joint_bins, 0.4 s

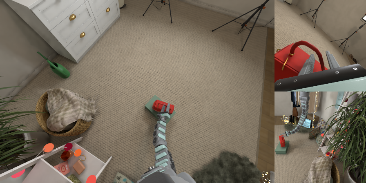R joints 8 -6 10 12 66 15 108, 326 -400 351, 58 -78 -24, -35 -50 79, 40. Torso joints 20. Base. Camera 269 -28 1322, 31 -18 -93, -50 -87 0

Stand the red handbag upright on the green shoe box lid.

142 117 120 140 128 129 104 185 128 128 128 128
